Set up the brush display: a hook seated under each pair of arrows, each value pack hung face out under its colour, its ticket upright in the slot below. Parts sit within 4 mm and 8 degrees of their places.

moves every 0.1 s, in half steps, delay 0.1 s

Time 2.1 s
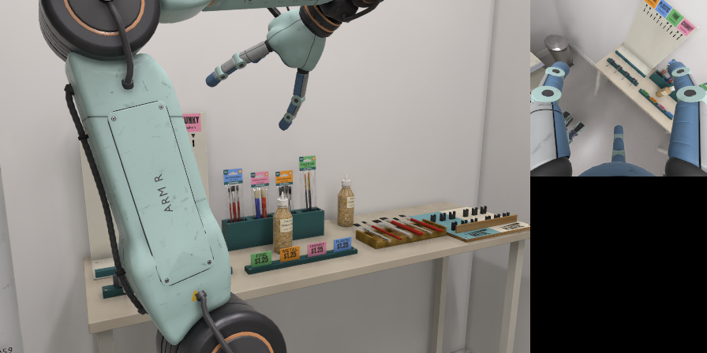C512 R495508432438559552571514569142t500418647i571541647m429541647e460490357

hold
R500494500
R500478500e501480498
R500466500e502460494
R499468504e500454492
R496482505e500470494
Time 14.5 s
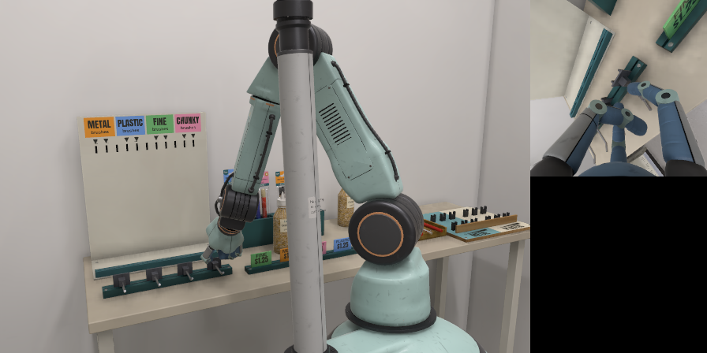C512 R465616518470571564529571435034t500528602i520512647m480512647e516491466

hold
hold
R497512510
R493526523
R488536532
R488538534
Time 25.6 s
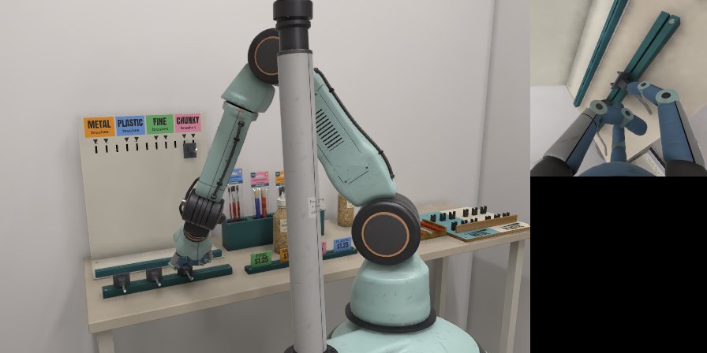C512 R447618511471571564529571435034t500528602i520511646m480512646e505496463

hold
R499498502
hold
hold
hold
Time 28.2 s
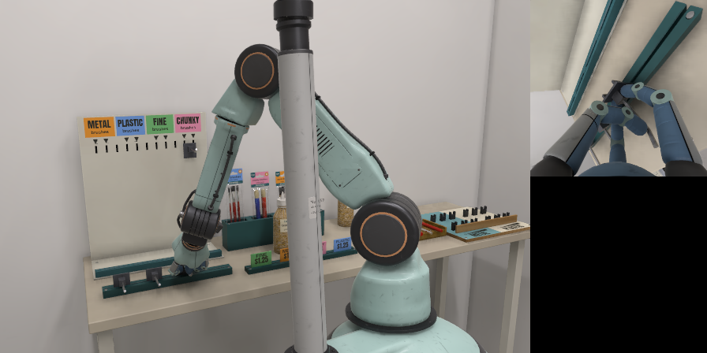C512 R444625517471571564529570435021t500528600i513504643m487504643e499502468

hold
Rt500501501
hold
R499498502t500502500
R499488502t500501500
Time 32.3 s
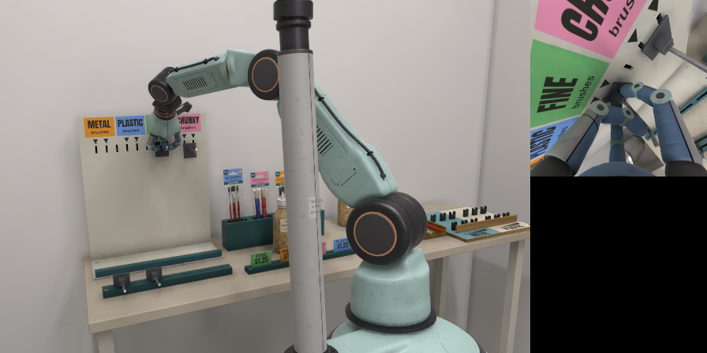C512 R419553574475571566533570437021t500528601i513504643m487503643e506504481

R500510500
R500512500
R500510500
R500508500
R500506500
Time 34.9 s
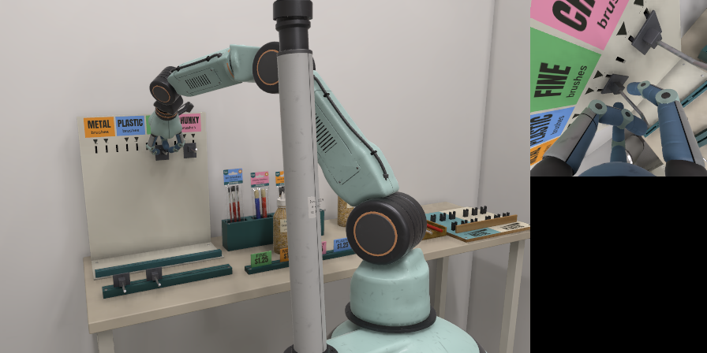C512 R423551565475571566533570437033t500528602i520511646m480511647e511497475

R534508412498500501500
R530526407
R520550412498500501500
R507570419
R501580425498500501500
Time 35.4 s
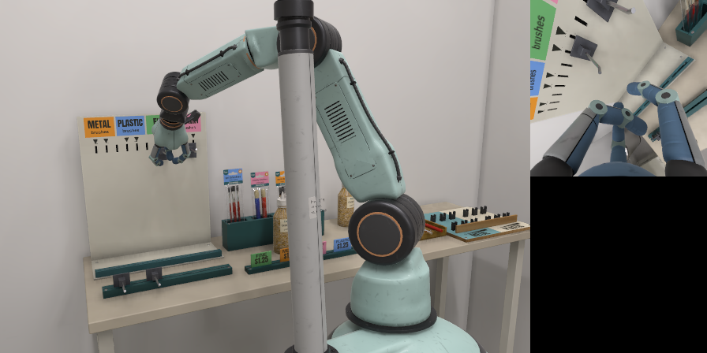C512 R429563540473571565532571437033t500528602i520511646m480511647e521489464

R501582427
R501582427499500502500
R501580427
R501582427498502501500
R500582429497502503500
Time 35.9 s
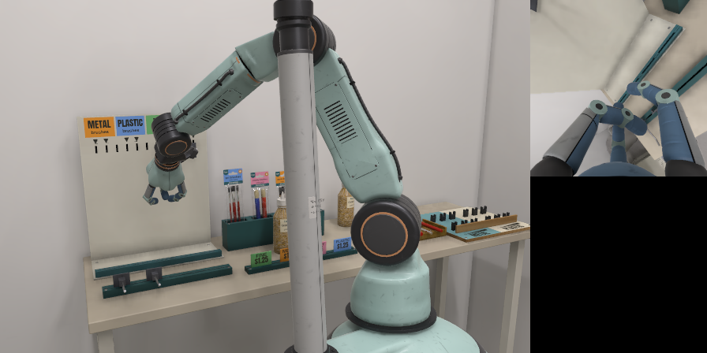C512 R429585519472571565530571436033t500528602i520511646m480511647e516490461

R500582429
R500580429498500501500
R498584435
R498584445498500501500
R498580466
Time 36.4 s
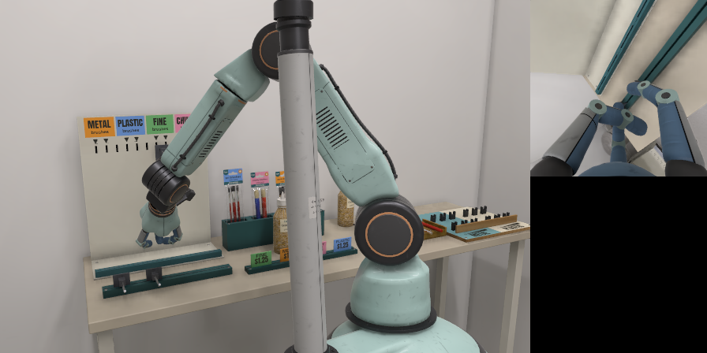C512 R429606503471571564529571435033t500528602i520511646m480511647e504495457

R495568490
R496554501
R496534505
R499518504
hold
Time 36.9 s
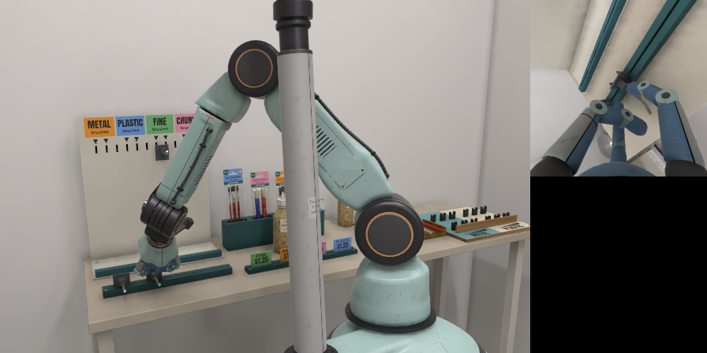C512 R428618503471571564529570435033t500528602i520511646m480511647e496502458

hold
hold
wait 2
R497508512
R492518521
R488526526
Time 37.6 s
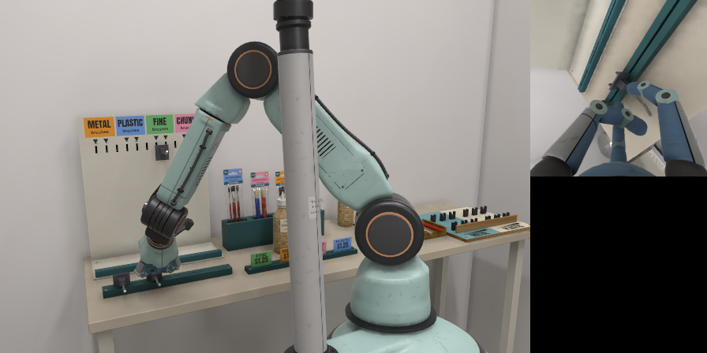C512 R428620505471571564529570435033t500528602i520511646m480511647e495503460

R488528528
R490522520
R494512513
R498506506
hold
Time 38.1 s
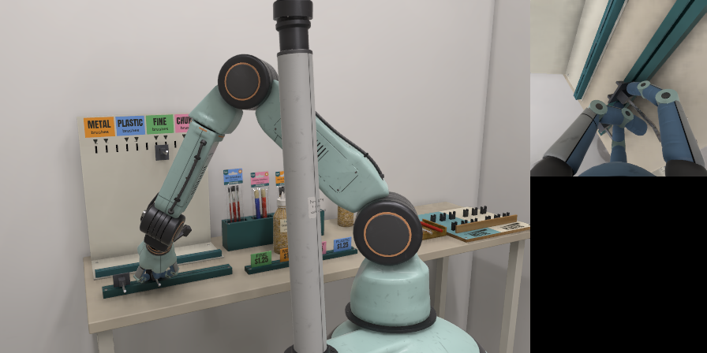C512 R425625510471571564529570435033t500528602i520511646m480511647e491507463

hold
hold
Ri492496501m508496500
Ri484491492m516491492
Ri484491492m516491492
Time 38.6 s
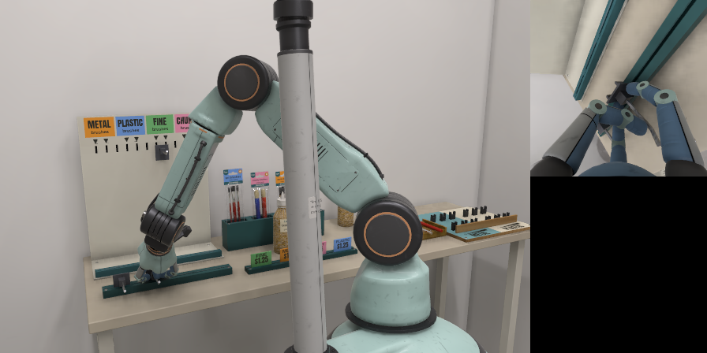C512 R426625509471571564529570435023t500528602i514507645m487507645e491507463

Ri484492491m516491491
Ri483494490m516493490
Ri483496490m517494490
hold
Rt500500499i483496491m516495491
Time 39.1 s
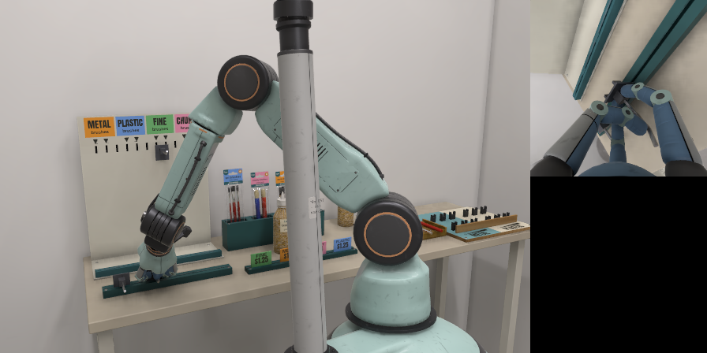C512 R425625509471571564529570435022t500528600i513505644m487505644e491507463

Rt500500498
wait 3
R499486504
R499472504
R498452506
R497440512
R489428522502500501500
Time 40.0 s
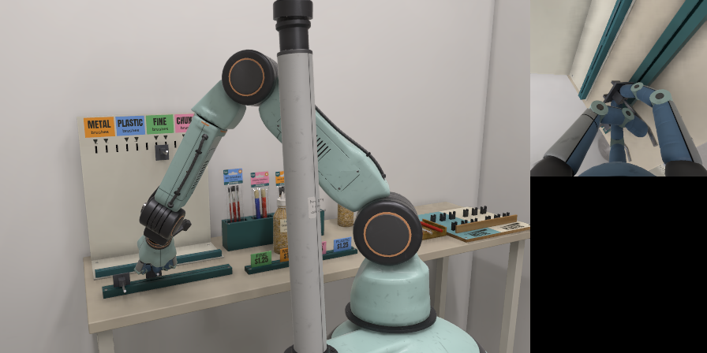C512 R425616511471571564529570435021t500528600i513504643m486503644e496502462

R483420535
R478414548501500502500
R476416553501500502500
R476418553
R473416555504500501500
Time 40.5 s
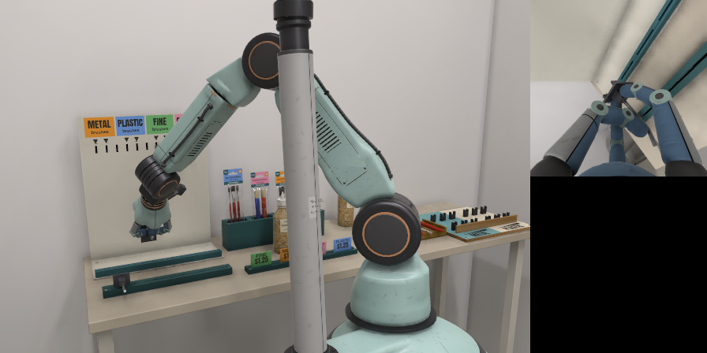C512 R419593523470570565528571436021t500528600i513503643m486503644e505497464

R473416555503500503500
R475418555
R475418555504500501500
R474418553504500501500
R473416555
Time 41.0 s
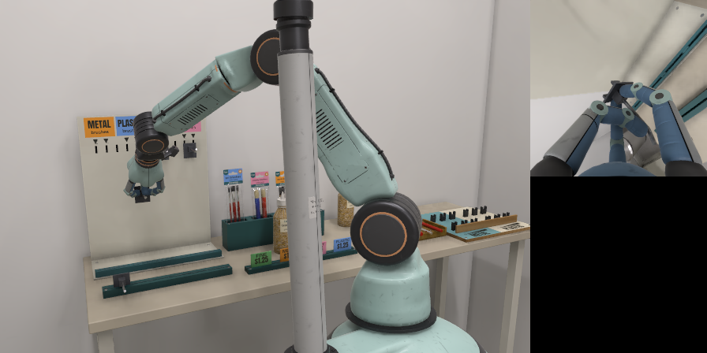C512 R413573537469568566527573437021t500528600i513503643m486503644e507496467

R473420557501500502500
R472430560503500503500
R471442564
R471460562
R475476555
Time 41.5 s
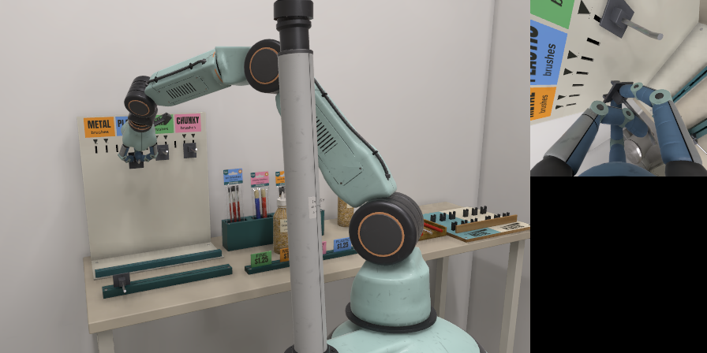C512 R405554553469567567526574438021t500528600i513503643m486503644e501503473

R482486539
R488490526
R494494513
hold
hold
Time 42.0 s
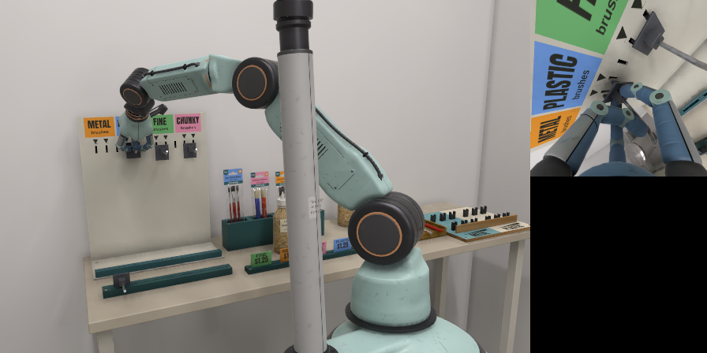C512 R402551561469567567526574438021t500528600i513503643m486503644e498507477

hold
hold
R499502502498500499500
R497504503496498499500
R496506507494496498500
R497506510
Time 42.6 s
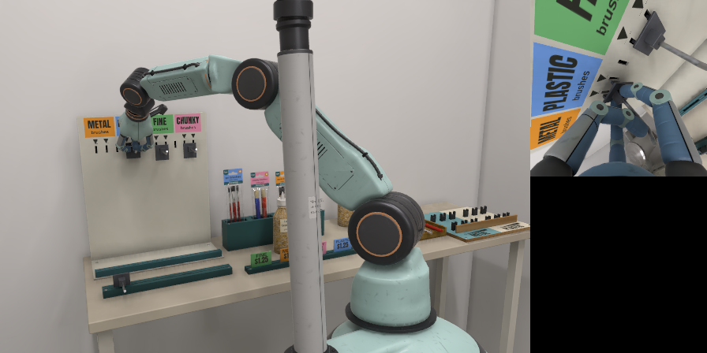C512 R401552562468568566527573437021t500528600i513503643m486503644e497509478

R497502510498500499500
R496500507
R495500509
R495500509
R498502508
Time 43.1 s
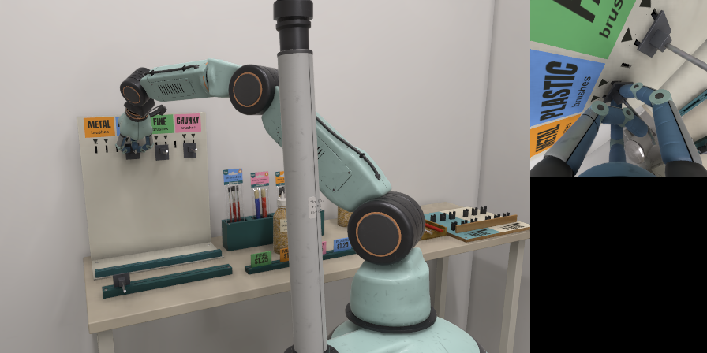C512 R400552564468570564528572436021t500528600i513503643m486503644e495511480

R499506504
R500510500
R500512500
R500512500
hold
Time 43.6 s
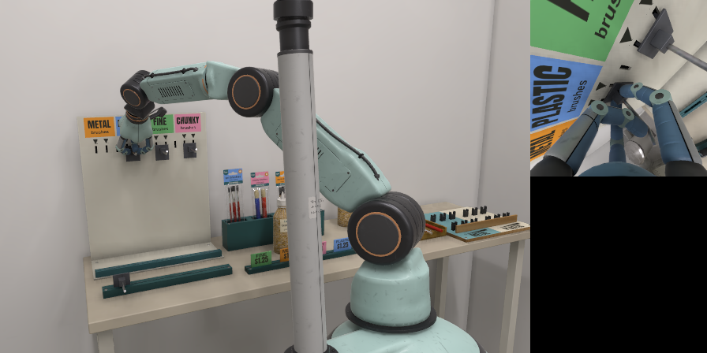C512 R400554565468570564528572436021t500528600i513503643m486503644e495512480

R501504498
R501502496
hold
hold
hold
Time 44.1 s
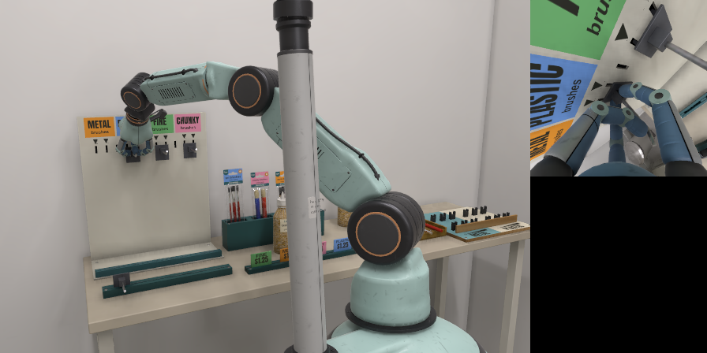C512 R400555565468570565528572436021t500528600i513502643m486502643e495511480

hold
Ri507504499m493504499
hold
Rt500500501i507505499m493505499
R501498498i508506500m491507500
Rt500500502i504505503m497505503
R500500500i501504504m500504504
